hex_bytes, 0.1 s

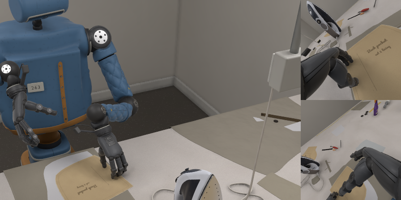R -323 755 1115, 81 58 -7, -36 39 -85, 96, tips 17 -13 122, 29 106 124, 6 107 125, -18 107 121. L -122 1005 1208, 0 100 0, -64 1 77, 53, tips 17 -12 123, 27 -81 125, 6 -81 125, -16 -82 121. Camera 1022, 2 50 87, 100 -3 0

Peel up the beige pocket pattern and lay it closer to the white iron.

8008008008008008000008008008008008008008008008008008008007617D4802800800800717800800800800800800800800800800800800
